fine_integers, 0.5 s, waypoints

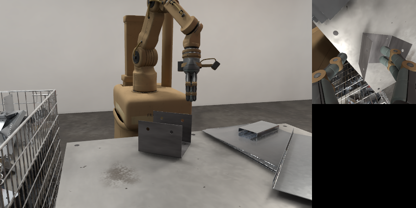R 388 76 146, 25 -7 -97, 88 -41 25, 54, tips 0 -36 122, 10 33 123, -10 33 123. Camera 1100 -249 299, -94 27 -22, 28 96 1
38834,7580,14554,24755,15812,2541,5424,0,-3573,12178,967,3305,12334,-967,3277,12317

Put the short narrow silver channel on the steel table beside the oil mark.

40679,21586,10854,21299,23368,2946,8993,0,-5230,12278,967,5198,12342,-967,5076,12316
